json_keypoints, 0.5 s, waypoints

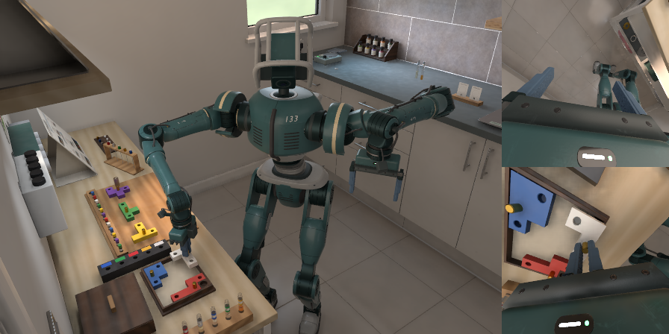R 488 -192 70, 0 0 -100, -99 -11 0, 12. L 345 380 356, 0 0 -100, 0 -100 0, 110. Base. Camera 1339 465 1013, -78 -36 -51, -40 92 -4
{"right": {"points": [488.5, -191.6, 189.7, 503.6, -190.5, 69.6, 472.3, -193.9, 69.8]}, "left": {"points": [344.7, 380.3, 475.7, 344.8, 315.2, 355.7, 344.7, 445.2, 355.7]}, "base": [0.0, 0.0, 0.000]}

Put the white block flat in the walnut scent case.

{"right": {"points": [490.4, -192.8, 186.2, 500.7, -192.9, 66.2, 480.8, -195.0, 66.2]}, "left": {"points": [344.7, 380.4, 475.3, 344.8, 315.3, 355.3, 344.7, 445.3, 355.2]}, "base": [-0.1, -0.2, 0.000]}
